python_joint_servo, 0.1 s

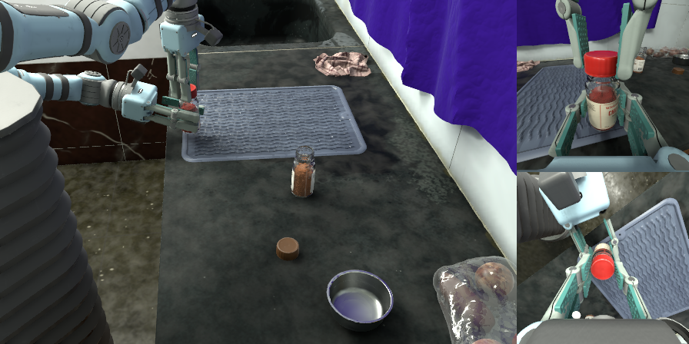R joints 61 -17 38 -8 -100 -87, 530 -65 131, -1 1 -100, 98 18 -1, 37. L joints 31 -10 36 84 -50 70, 533 -70 62, 49 -85 -20, -86 -50 0, 40. Torso joints 391. Camera -118 -771 647, 62 49 -62, 62 -78 0
right.servo_j([1.063, -0.297, 0.669, -0.137, -1.754, -1.510])
right.gripper.move(0.037)
left.servo_j([0.538, -0.174, 0.633, 1.469, -0.870, 1.230])
left.gripper.move(0.040)
torso.move(0.391)

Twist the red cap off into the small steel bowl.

right.servo_j([1.063, -0.302, 0.674, -0.150, -1.758, -1.963])
right.gripper.move(0.028)
left.servo_j([0.538, -0.174, 0.636, 1.460, -0.869, 1.241])
left.gripper.move(0.031)
